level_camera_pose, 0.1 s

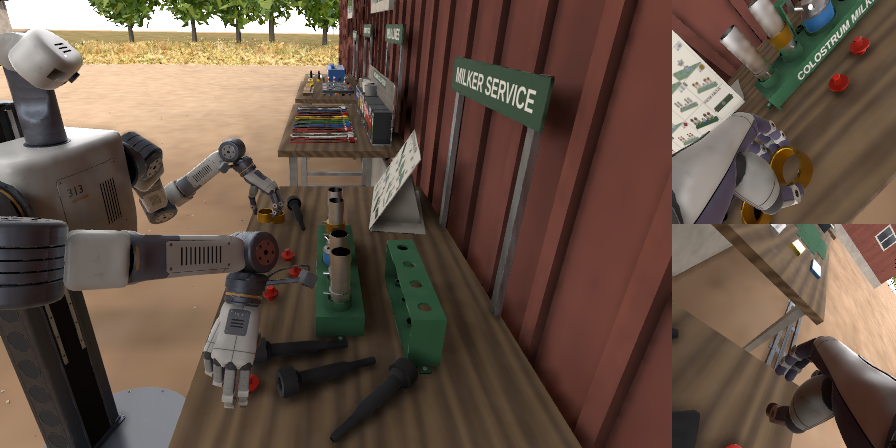R -148 541 509, -11 99 0, -4 0 -100, 36, tips 15 21 125, 24 72 126, 6 72 125, -10 40 66, -22 39 59. L -223 555 1252, 0 100 0, -97 0 23, 47, tips 16 -16 124, 21 -77 126, 4 -78 126, -13 -70 121, -28 -72 109. Base. Camera 641, 1 43 90, 100 -1 0
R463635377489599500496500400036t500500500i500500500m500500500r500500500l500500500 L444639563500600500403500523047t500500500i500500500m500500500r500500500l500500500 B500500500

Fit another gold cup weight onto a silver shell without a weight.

Rt500499499 L449634551500600500402500522032t502472493i499517497m501512497
